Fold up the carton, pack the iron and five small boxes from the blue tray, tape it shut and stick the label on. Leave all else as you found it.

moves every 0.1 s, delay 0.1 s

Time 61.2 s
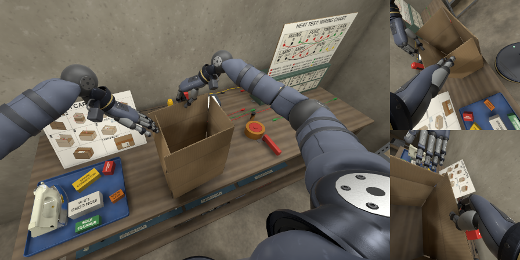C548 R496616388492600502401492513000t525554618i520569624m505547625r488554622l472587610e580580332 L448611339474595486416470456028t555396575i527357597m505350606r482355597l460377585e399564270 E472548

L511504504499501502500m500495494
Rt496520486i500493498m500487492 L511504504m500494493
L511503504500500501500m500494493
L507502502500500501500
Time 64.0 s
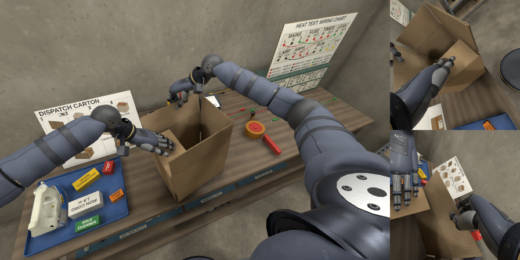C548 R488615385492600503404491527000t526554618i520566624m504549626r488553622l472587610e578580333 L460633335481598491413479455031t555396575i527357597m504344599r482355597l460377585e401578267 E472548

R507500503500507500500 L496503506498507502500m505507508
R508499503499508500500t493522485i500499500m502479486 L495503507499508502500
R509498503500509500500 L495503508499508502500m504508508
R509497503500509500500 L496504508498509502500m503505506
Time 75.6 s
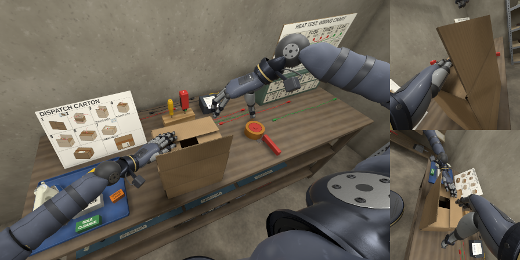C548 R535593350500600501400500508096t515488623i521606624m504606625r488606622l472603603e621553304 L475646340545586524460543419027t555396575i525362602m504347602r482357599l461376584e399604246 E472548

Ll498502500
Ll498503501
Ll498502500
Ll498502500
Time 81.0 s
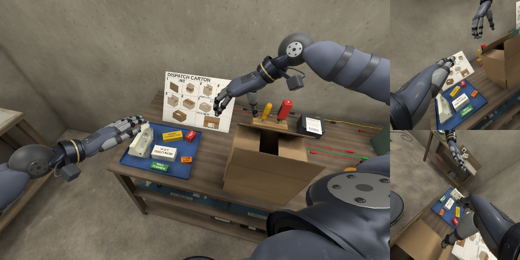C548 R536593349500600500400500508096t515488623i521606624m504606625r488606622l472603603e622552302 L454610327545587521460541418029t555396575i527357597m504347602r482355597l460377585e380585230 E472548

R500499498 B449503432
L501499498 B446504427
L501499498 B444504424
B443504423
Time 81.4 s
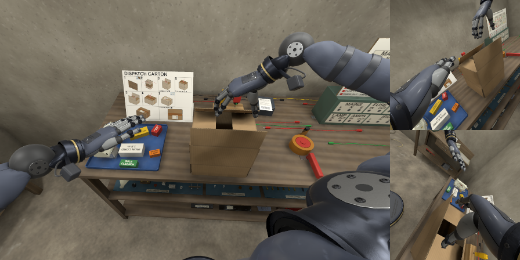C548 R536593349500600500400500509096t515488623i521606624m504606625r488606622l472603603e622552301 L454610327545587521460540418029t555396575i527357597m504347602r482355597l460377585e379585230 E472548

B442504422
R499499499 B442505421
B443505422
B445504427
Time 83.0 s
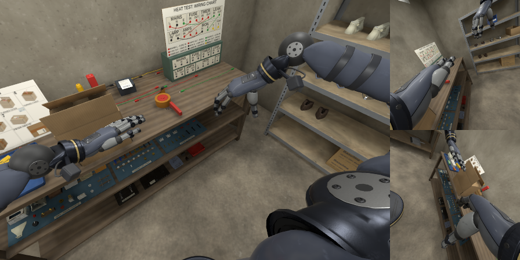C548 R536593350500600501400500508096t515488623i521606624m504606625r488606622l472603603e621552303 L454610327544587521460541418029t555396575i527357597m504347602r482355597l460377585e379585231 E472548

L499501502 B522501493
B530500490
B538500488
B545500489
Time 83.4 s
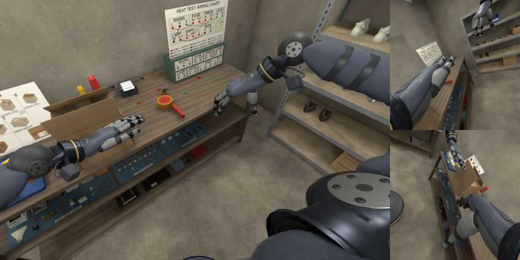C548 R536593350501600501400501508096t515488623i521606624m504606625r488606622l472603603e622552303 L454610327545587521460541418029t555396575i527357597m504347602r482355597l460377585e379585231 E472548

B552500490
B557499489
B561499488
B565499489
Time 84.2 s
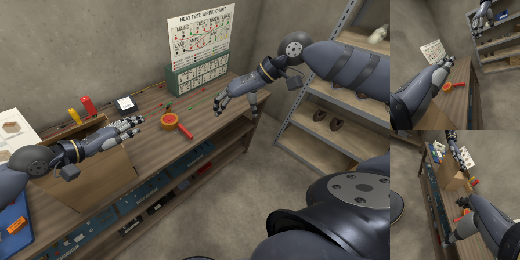C548 R536593350501600500400501508096t515488623i521606624m504606625r488606622l472603603e622552302 L454610327545587521460541418029t555396575i527357597m504347602r482355597l460377585e379585230 E472548

B564499493
B560499495
B556499494
B550499495
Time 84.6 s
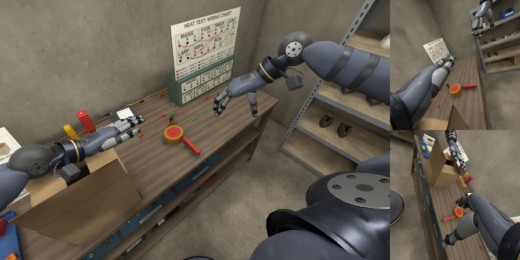C548 R536593349501600500400501508096t515488623i521606624m504606625r488606622l472603603e621552304 L454610327545587521460540418029t555396575i527357597m504347602r482355597l460377585e378585233 E472548

B543499497
B536499498
B528499499
B519499500
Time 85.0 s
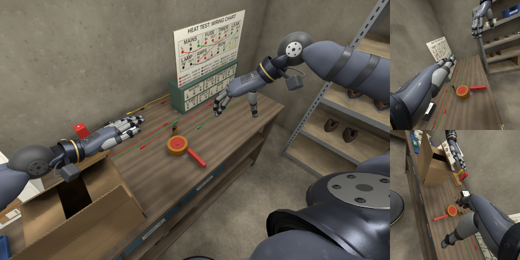C548 R536593349501600500400501508096t515488623i521606624m504606625r488606622l472603603e622552302 L454610327545587521460540418029t555396575i527357597m504347602r482355597l460377585e380585230 E472548

B511499501
hold
hold
hold
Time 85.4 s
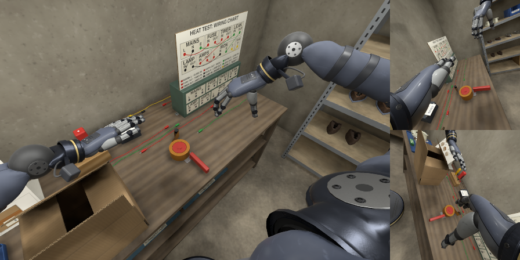C548 R536593349501600500400501508096t515488623i521606624m504606625r488606622l472603603e622552302 L454610327545587521460540418029t555396575i527357597m504347602r482355597l460377585e380585230 E472548

hold
hold
hold
hold
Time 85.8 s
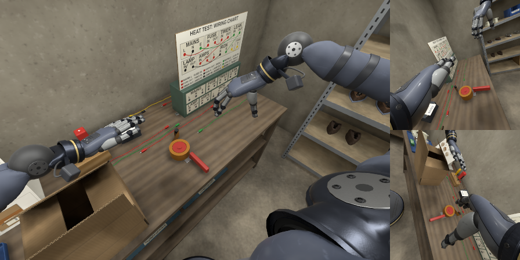C548 R536593350501600500400501508096t515488623i521606624m504606625r488606622l472603603e622552303 L454610327545587521460541418029t555396575i527357597m504347602r482355597l460377585e379585230 E472548

hold
R493521503500494500500t500503501i500497501m500497500r500497500l500497502 B500500500
R486542507500487500500t500512501i500489501m500489500r500489500l500490505
R484550510500485500500i500489501m500488500r500489500l500490505
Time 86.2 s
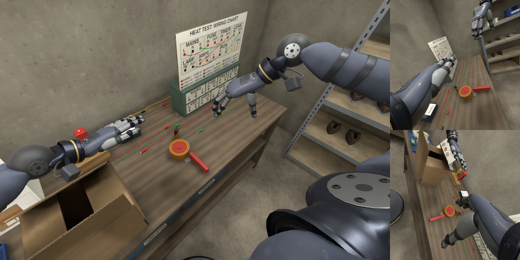C548 R534596351501600501400501504096t515488623i521605624m504606625r488606622l472603603e621554305 L454610327545587521460541418029t555396575i527357597m504347602r482355597l460377585e379585231 E472548

R484550510500485500500t500512500i500488500m500488500r500489500l500490504
R484549508500485500500t500511500i500489500m500488500r500489500l501489502
R484548507500485500500t500513500i500489500m500488500r500489500l501489501
R484548507500485500500t500512500i500489500m500488500r500489500l500495500
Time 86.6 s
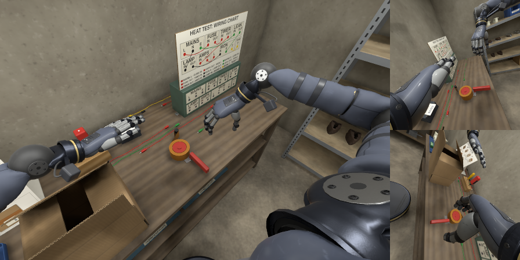C548 R527621354501600500402500478067t515505624i521587626m504588625r488589622l473586609e609572315 L454610327545587521460541418029t555396575i527357597m504347602r482355597l460377585e379585230 E472548

R484548508501485500500t500511500i500496500m500498500r500494500
R485549509501485500500t500501500i500498500m500498500r500498500l500499500e470528514
R485549509500485500500t500507499i500495499m500497499r500497500l500498500e468526513
R484548508500485500500t501520496i500487498m500491498
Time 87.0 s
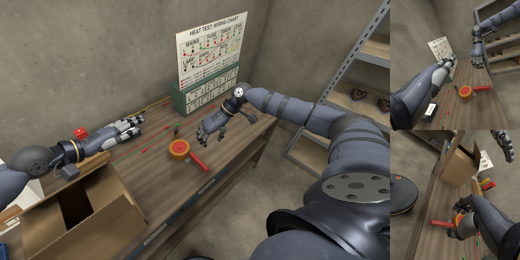C548 R520643358500600500410500456051t515515624i521580626m504581625r488581622l473582609e596585322 L454610327545587521460541418029t555396575i527357597m504347602r482355597l460377585e379585230 E472548

R484547508501485500500t500503500i500498500m500499500
R484548508501485500500t500493501i500503501m500501501
R485545507500486500500
R491527504500491500500
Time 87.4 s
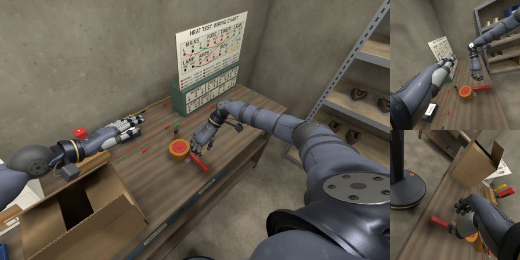C548 R513665362500600499423500436044t515519624i521577626m504578625r488579622l472581609e577596326 L454610327545587521460541418029t555396575i527357597m504347602r482355597l460377585e379585230 E472548

R497507502t500498500
hold
hold
hold
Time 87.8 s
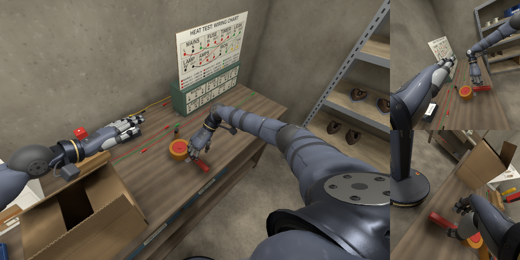C548 R511669363500600499426500432048t515515624i521578626m504579626r488579622l472581609e574597326 L454610327545587521460541418029t555396575i527357597m504347602r482355597l460377585e379585231 E472548

R500516500
R500531501
R500532500
R500527500
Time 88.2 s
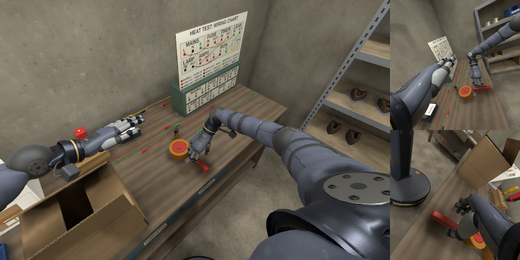C548 R511676363500600499426500432048t515515624i521578626m504579626r488579622l472581609e571600325 L454610327545587521460541418029t555396575i527357597m504347602r482355597l460377585e379585230 E472548

R500524499501500500500
R500521499
R500512500
R500504500
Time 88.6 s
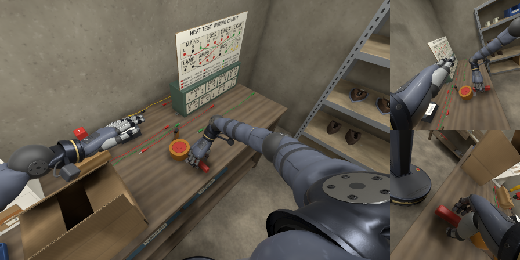C548 R511688363500600500426500432048t515515624i521578626m504579626r488579622l472581609e564604324 L454610327545587521460541418029t555396575i527357597m504347602r482355597l460377585e379585231 E472548

hold
hold
R500499500
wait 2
R499499500
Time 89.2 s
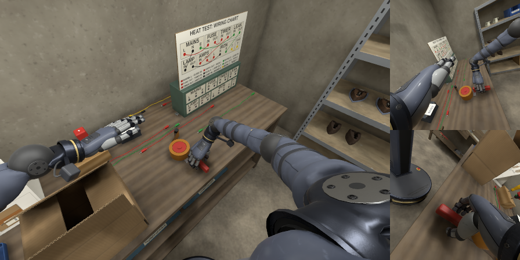C548 R511688363500600500426500432048t515515624i521578626m504579626r488579622l472581609e564604324 L454610327545587521460541418029t555396575i527357597m504347602r482355597l460377585e379585230 E472548

hold
R500499500
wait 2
Rt500505500i500494500m500495500r500495500l500495500
hold
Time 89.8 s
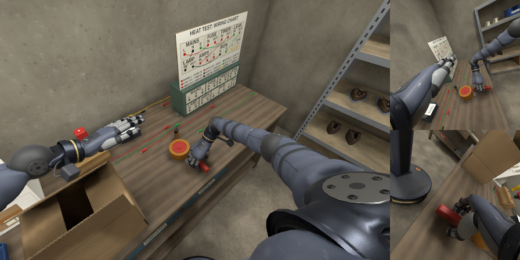C548 R511688363500600500426500432048t515515624i521578626m504578626r488579622l472581609e564604324 L454610327545587521460541418029t555396575i527357597m504347602r482355597l460377585e379585230 E472548

Rt500505500i500494500m500495500r500495500l500495500
Rt500504500i500494500m500495500r500494500l500495500
Rt500504500i500494500m500495500r500494500l500495500
Rt500504500i500494500m500495500r500494500l500495500
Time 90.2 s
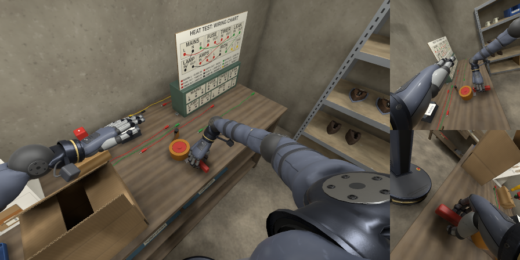C548 R511688363500600500426500432034t515521624i521569626m504572626r488571622l472574609e564604324 L454610327545587521460541418029t555396575i527357597m504347602r482355597l460377585e379585230 E472548

Rt500504500i500493500m500495500r500494500l500495500
Rt500504500i500498500m500495500r500494500l500495500
Rt500505500m500495500r500494500l500495500
Rt500505500m500494500r500494500l500495500
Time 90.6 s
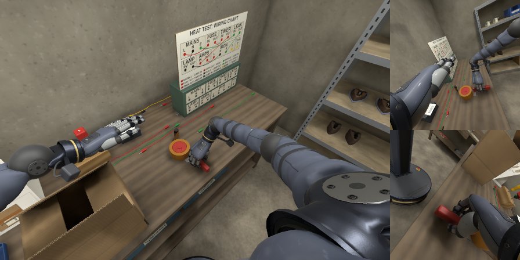C548 R511688363500600500426500432024t515526624i521564626m504565626r488564622l472568609e564604324 L454610327545587521460541418029t555396575i527357597m504347602r482355597l460377585e379585230 E472548

Rt500505500m500494500r500499499l500495500
Rt500501499i500498499m500499499r500498499l500494500
Rt501517495i500490497m500496498r500496499
Rt503532487i500482494m500492496r500496498
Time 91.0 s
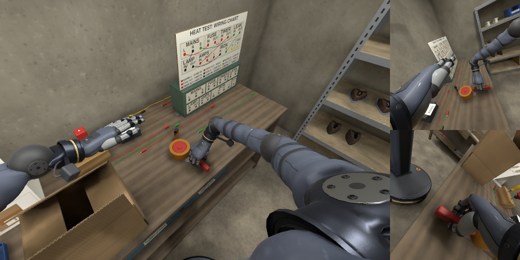C548 R511688363500600500426500432020t515528625i521563625m504562626r488562622l472561609e564604324 L454610327545587521460541418029t555396575i527357597m504347602r482355597l460377585e379585231 E472548

Rt505542479i499478491m500489494r501494498l501497499
Rt505540480m500489495r501493498l501496499
Rt505540480i499478491m500488495r501494498
hold
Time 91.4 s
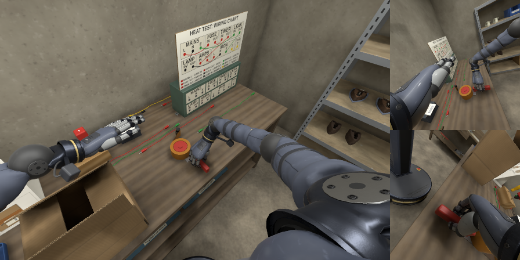C548 R511688363500600500427500432016t516531624i519562625m504561625r488560622l472559609e564604324 L454610327545587521460541418029t555396575i527357597m504347602r482355597l460377585e379585230 E472548

Rt503539480i500477490r500495498
hold
hold
hold
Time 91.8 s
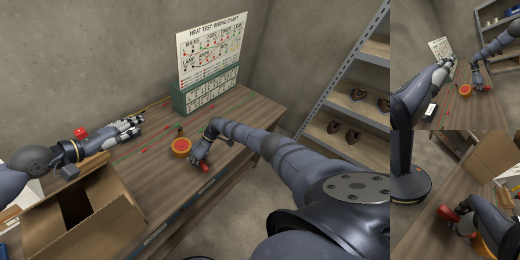C548 R511688363500600500426500432015t516531624i516562625m503561625r487559621l472558609e564604324 L454610327545587521460541418029t555396575i527357597m504347602r482355597l460377585e379585230 E472548

hold
hold
R506500495
R515500484t502539480i504476490e529498494
R523499476
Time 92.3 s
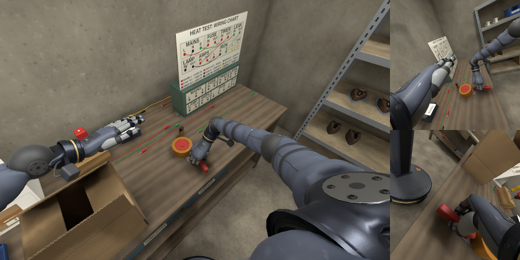C548 R512688362500600500426500432015t516532624i516562625m503561625r487559621l473557609e566604323 L454610327545587521460541418029t555396575i527357597m504347602r482355597l460377585e380585230 E472548

R525499473
R525500473
R524500474
R523500475
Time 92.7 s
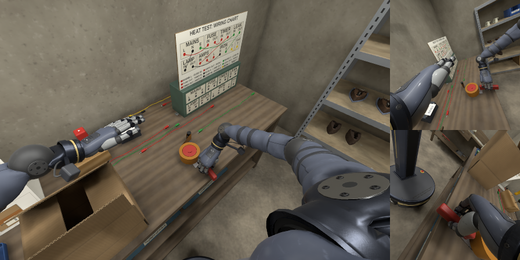C548 R522688351500600500426500432015t516531624i517562625m503561625r487558621l473557609e582603318 L454610327545587521460541418029t555396575i527357597m504347602r482355597l460377585e379585230 E472548

R523500475t501538481i503475490r500498499
R524500474
R524500474
R518500480t499540480i495479491l500499500e519488493
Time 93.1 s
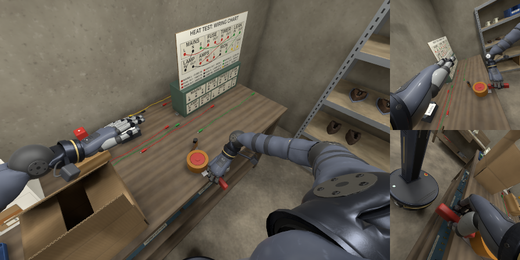C548 R533688340500600500426500433016t518530624i525561625m503560625r487559621l473558609e596599312 L454610327545587521460541418029t555396575i527357597m504347602r482355597l460377585e379585230 E472548

R508500490
hold
hold
R500500501i497479491l502497499
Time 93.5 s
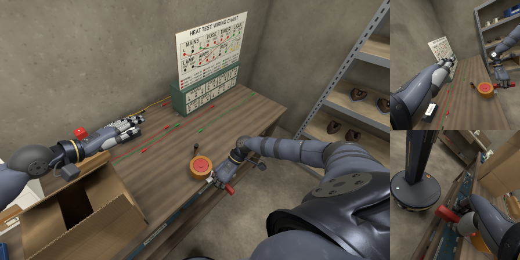C548 R537688334500600500426500432016t516530624i523561625m503560625r487560621l472559609e601596310 L454610327545587521460541418029t555396575i527357597m504347602r482355597l460377585e379585230 E472548

Rt499522493i498489496m501495498r501498500l501498500
Rt501500500i501500500m500499500r501500500l500501500
Rt500498500i501501500m500501500r500501500l500502500
Rt500498500i501503500m500503500r499503500l500503500
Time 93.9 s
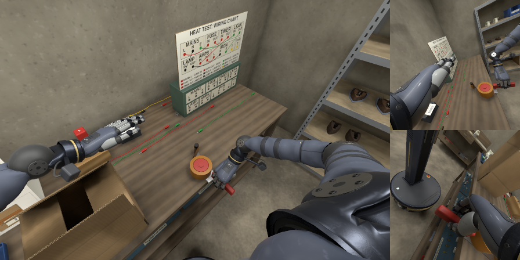C548 R537688335500600500426500432018t516529624i522562625m503561625r487561622l472559609e601596310 L454610327545587521460541418029t555396575i527357597m504347602r482355597l460377585e379585231 E472548

R500500500t500497500i500504500m500504500r499504500l500504500
Rt500494500i500508500m500508500r500508500l500511500
Rt499487500i499515500m500515500r501511500l500514501
Rt499481500i499521500m501520500r501517501l499523500
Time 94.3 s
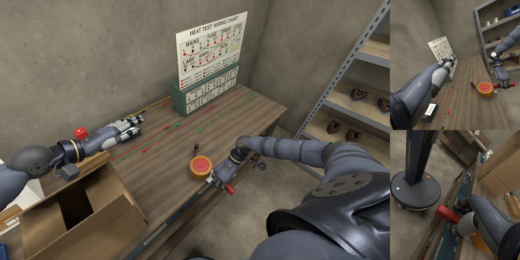C548 R537688335500600500426500432030t516524624i523568626m503568625r487567622l472567609e601596310 L454610327545587521460541418029t555396575i527357597m504347602r482355597l460377585e379585230 E472548

Rt499478500i499522500m501519501r501521501l500524498
Rt500485500m501516500l501517497
Rr500512499
Rl501503499
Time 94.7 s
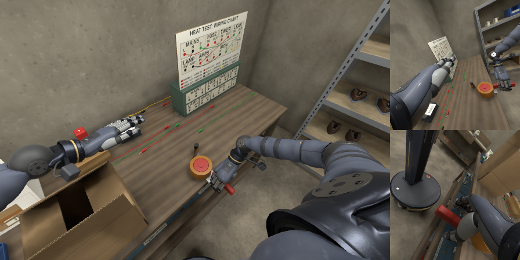C548 R537688335500600500426500432073t515502625i522591626m504589626r488588623l472592608e601596310 L454610327545587521460541418029t555396575i527357597m504347602r482355597l460377585e379585230 E472548

Rr500504499
hold
hold
hold
R500502499499500501500
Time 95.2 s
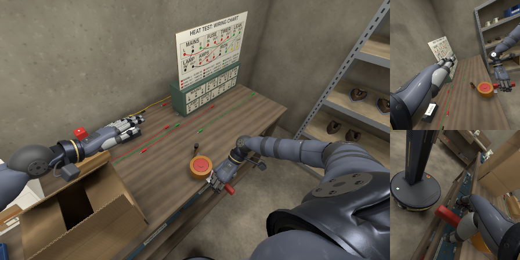C548 R537688335500600500426500432078t515500625i522593626m504593626r488594622l473595607e601596310 L454610327545587521460541418029t555396575i527357597m504347602r482355597l460377585e379585230 E472548

R499505498497500503500
R498508498496500504500
R498509498496500504500
R499509498496500505500
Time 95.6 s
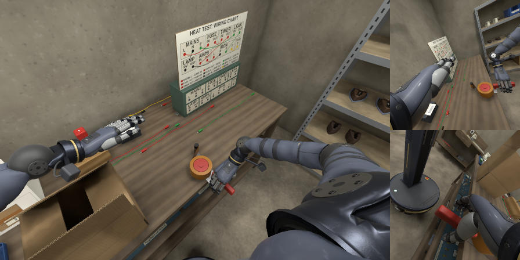C548 R537690334496600496426495433078t515500625i522593626m504593626r488594622l473595607e599598310 L454610327545587521460541418029t555396575i527357597m504347602r482355597l460377585e379585230 E472548

R499509498496500505500
R499509497496500504500
R499508498496500504500
R498508498496500504500
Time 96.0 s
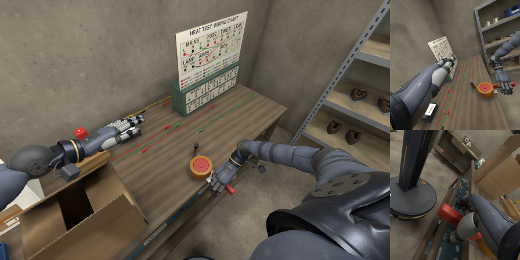C548 R536694333489599490427485433078t515500625i522593626m504593626r488594622l473595607e596603309 L454610327545587521460541418029t555396575i527357597m504347602r482355597l460377585e379585230 E472548

R498509498496500504500
R498509498496500505500
R499509498496500505500
R499509497496500504500
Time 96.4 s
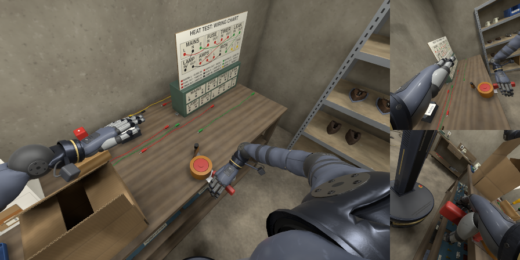C548 R535697332482597484428476435078t515500625i522593626m504593626r488594622l473595607e591607308 L454610327545587521460541418029t555396575i527357597m504347602r482355597l460377585e379585230 E472548

R498508497497500504500
R499506498498500503500
R500503499
R500501500499500500500
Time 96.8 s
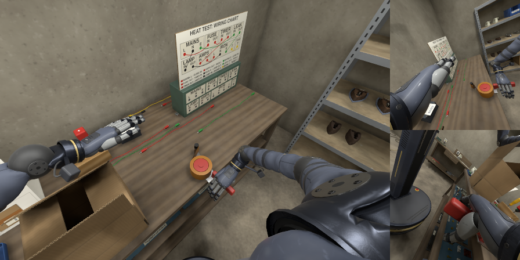C548 R534701330476595479430468436078t515500625i522593626m504593626r488594622l473595607e586611308 L454610327545587521460541418029t555396575i527357597m504347602r482355597l460377585e379585230 E472548

R500500500
hold
Rt500503500i499486500m500486500r500486500l497497501
Ri500484501m499487501r498484501l496487504
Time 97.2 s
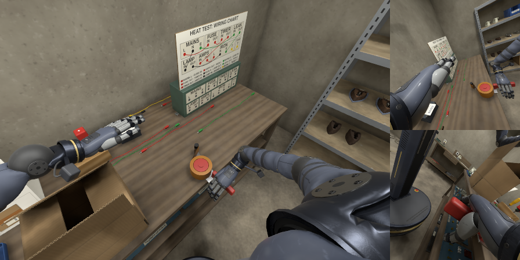C548 R534701330476595478430468436078t515500625i522593626m504593626r488594622l473595607e585611308 L454610327545587521460541418029t555396575i527357597m504347602r482355597l460377585e379585230 E472548

Ri502482500m499483498r497482499l497483505
Ri502482498m500483496r499483497l498483503
Ri501482497m501483495r501483496l501483502
Ri499483496m501484494r502484495l503484500
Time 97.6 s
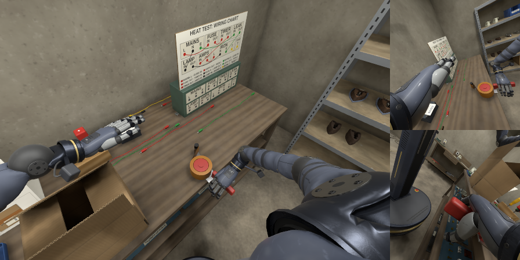C548 R534701330476595478430468436055t515503625i523572626m504574624r485573621l468579612e585611308 L454610327545587521460541418029t555396575i527357597m504347602r482355597l460377585e379585230 E472548

Ri498484494m501485493r502485494l505485499
Ri498484493m501486492r502485493l506485498
Ri498485492m500486491r502486492l506486496
Ri498486491m500487490r502487491l505486495
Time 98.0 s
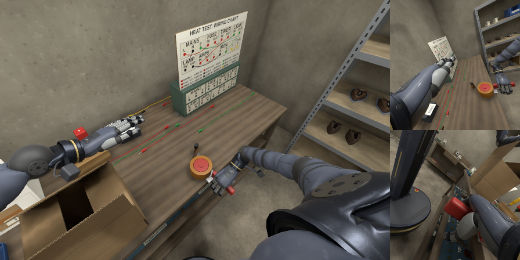C548 R534701330476595478430468436032t515503625i521548618m505551614r488550612l474556611e585611308 L454610327545587521460541418029t555396575i527357597m504347602r482355597l460377585e379585230 E472548

Ri499488491m501488489r501488490l505487494
Ri499492492m501489489r502489489l505487493
Ri499495494m500490488r501490489l505489493
Ri499497495m500492488r501491488l504492494
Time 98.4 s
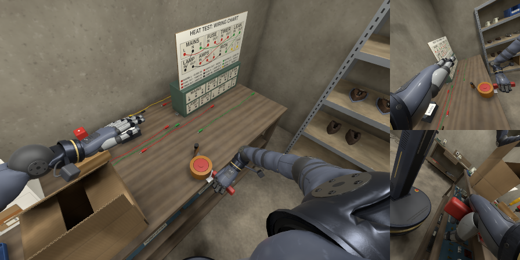C548 R534701330476595478430468436017t515503625i519533607m506536601r490535599l480539603e585611308 L454610327545587521460541418029t555396575i527357597m504347602r482355597l460377585e379585230 E472548

Ri500498495m500493487r501492488l503495495
Ri500498495m500495489r501493487l503497496
Ri500499495m500498491r501496489l503498496
Ri500499495m500500493r500498491l503499496
